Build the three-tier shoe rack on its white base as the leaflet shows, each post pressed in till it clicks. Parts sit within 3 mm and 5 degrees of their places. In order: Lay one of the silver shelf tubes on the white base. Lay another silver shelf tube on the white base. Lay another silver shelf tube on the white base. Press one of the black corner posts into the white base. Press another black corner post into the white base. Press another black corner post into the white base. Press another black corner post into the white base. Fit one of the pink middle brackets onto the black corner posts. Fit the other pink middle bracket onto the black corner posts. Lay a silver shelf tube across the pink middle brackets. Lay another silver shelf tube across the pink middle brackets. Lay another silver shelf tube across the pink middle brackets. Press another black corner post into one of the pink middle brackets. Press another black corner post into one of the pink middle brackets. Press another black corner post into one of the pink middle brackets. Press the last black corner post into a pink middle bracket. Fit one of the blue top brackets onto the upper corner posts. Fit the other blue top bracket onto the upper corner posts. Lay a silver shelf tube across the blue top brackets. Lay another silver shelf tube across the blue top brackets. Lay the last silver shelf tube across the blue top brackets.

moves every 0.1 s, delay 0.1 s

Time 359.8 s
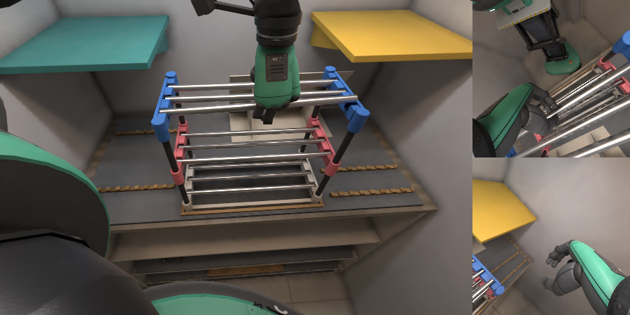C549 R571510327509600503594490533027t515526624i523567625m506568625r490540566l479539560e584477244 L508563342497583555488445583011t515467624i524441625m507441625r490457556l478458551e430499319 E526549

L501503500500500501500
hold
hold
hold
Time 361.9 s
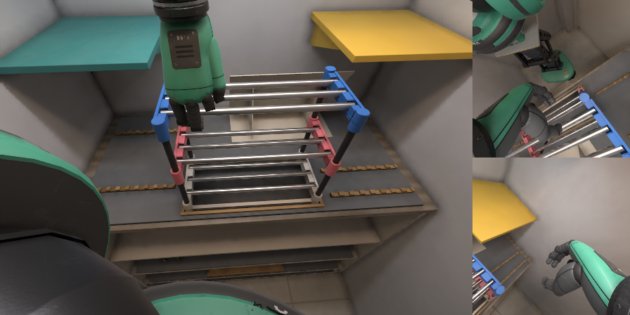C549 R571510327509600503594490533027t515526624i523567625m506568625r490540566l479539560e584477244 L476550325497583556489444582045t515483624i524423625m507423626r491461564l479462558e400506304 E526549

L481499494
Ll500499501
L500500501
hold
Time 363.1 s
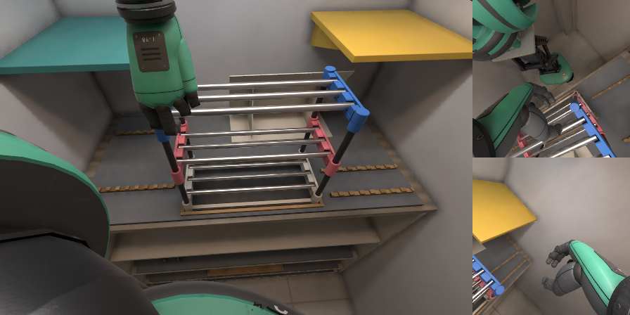C549 R571510327509600503594490533027t515526624i523567625m506568625r490540566l479539560e584477244 L469549323496583555489445582045t515483624i524423625m507423626r491460566l479461560e393512300 E526549

hold
hold
hold
hold
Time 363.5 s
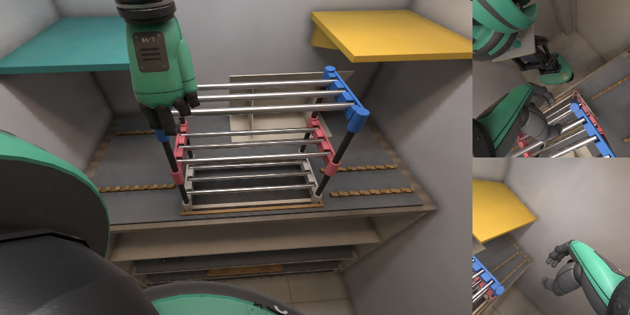C549 R571510327509600503594490533027t515526624i523567625m506568625r490540566l479539560e584477244 L469549323496583555489445582045t515483624i524423625m507423626r491460566l479461560e393513300 E526549

done
